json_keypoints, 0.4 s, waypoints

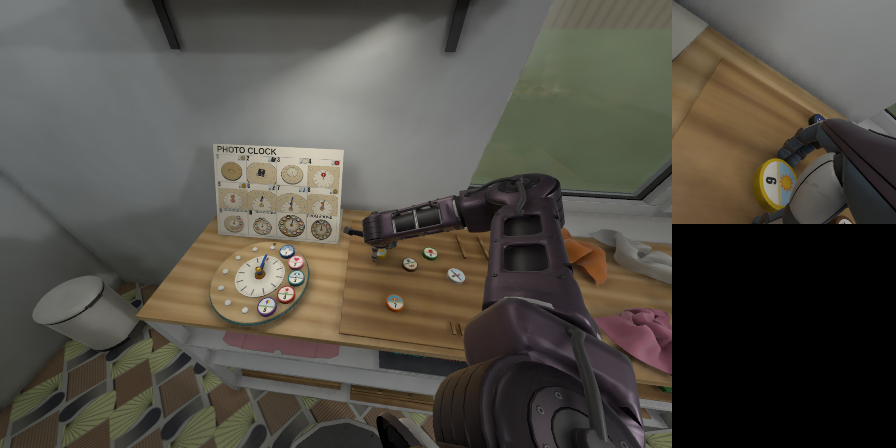R 459 -391 21, 0 -1 -100, 49 -87 0, 56, tips 13 4 104, 20 73 105, 6 73 105, -8 34 55, -18 33 50. Base. Camera 123 -44 557, 64 -37 -67, -50 -87 0
{"arm": {"points": [459.3, -390.6, 141.0, 440.1, -358.2, 20.9, 477.5, -424.6, 21.2], "thumb": [12.6, 4.4, 104.4], "index": [19.7, 73.3, 105.4], "middle": [5.6, 73.0, 105.4], "ring": [-8.0, 34.0, 55.3], "little": [-17.7, 32.7, 50.1]}, "base": [0.0, 0.0, 0.000]}

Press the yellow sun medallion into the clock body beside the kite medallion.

{"arm": {"points": [459.3, -390.1, 142.5, 440.6, -358.5, 22.3, 477.1, -423.3, 22.6], "thumb": [12.6, 5.6, 104.5], "index": [20.0, 72.4, 105.6], "middle": [5.5, 72.4, 105.6], "little": [-17.6, 32.7, 50.2]}}
